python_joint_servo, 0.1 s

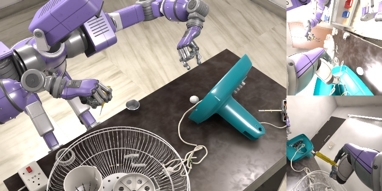R joints 143 53 -73 128 -116 48 -135, 519 -11 292, 48 39 -78, 52 60 61, 2, tips 18 34 106, 19 57 108, 6 45 63, -10 43 55. L joints -6 74 70 101 -51 78 74, 449 429 157, 69 -9 -71, 5 100 -8, 23, tips 15 -20 124, 15 -74 126, 6 -44 74, -10 -41 66. Torso joints 214. Camera 1203 -369 1143, -55 40 -73, 61 79 -3
right.servo_j([2.490, 0.921, -1.267, 2.235, -2.025, 0.829, -2.352])
right.gripper.move(0.002)
right.move_thumb(0.018, 0.034, 0.106)
right.move_index(0.019, 0.057, 0.108)
right.move_middle(0.006, 0.045, 0.063)
right.move_ring(-0.010, 0.043, 0.055)
left.servo_j([-0.113, 1.290, 1.220, 1.757, -0.882, 1.366, 1.296])
left.gripper.move(0.023)
left.move_thumb(0.015, -0.020, 0.124)
left.move_index(0.015, -0.074, 0.126)
left.move_middle(0.006, -0.044, 0.074)
left.move_ring(-0.010, -0.041, 0.066)
torso.move(0.214)

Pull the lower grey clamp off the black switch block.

right.gripper.move(0.001)
right.move_thumb(0.019, 0.040, 0.103)
right.move_index(0.021, 0.049, 0.104)
right.move_ring(-0.010, 0.042, 0.056)
left.servo_j([-0.115, 1.217, 1.181, 1.761, -0.972, 1.247, 1.222])
left.gripper.move(0.011)
left.move_thumb(0.015, -0.029, 0.124)
left.move_index(0.015, -0.065, 0.126)
left.move_middle(0.007, -0.043, 0.075)
